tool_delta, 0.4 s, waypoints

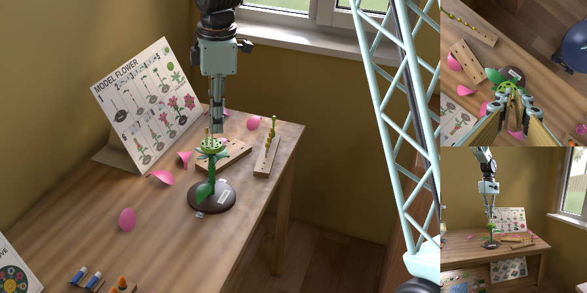R -2 683 1097, 0 100 0, 12 0 -99, 8. Base. Camera 943, 1 57 82, 100 -1 0

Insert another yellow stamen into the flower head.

R500500500500500500510 B499500500
